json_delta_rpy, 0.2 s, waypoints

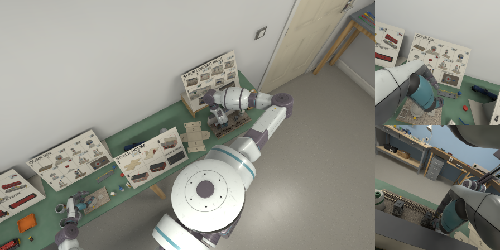R 239 -565 930, -11 -6 -99, -87 49 7, 0, tips 21 44 153, 24 73 155, 9 56 79. L 615 343 1035, 0 -71 -71, -100 0 1, 13, tips 21 -34 153, 23 -81 154, 9 -54 93. Base. Camera -12 119 2392, 28 -33 -90, -81 -59 -4

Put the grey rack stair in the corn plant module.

{"right": {"position": {"x": 0.0, "y": 0.0, "z": -3.0}, "rotation": {"roll": 0.0, "pitch": -0.1, "yaw": 0.0}, "thumb": {"thumb_x": 1.7, "thumb_y": 10.1, "thumb_z": -3.0}, "index": {"index_x": 2.0, "index_y": -9.6, "index_z": -3.0}, "middle": {"middle_x": 0.0, "middle_y": 0.0, "middle_z": -0.1}}, "left": {"position": {"x": -0.2, "y": 0.0, "z": 0.2}, "thumb": {"thumb_x": -0.2, "thumb_y": 0.1, "thumb_z": 0.0}, "index": {"index_x": -0.1, "index_y": 0.0, "index_z": 0.0}, "middle": {"middle_x": 0.0, "middle_y": 0.3, "middle_z": -0.1}}, "base": {"forward": -0.1, "left": -0.1, "turn_left": 0.0}}
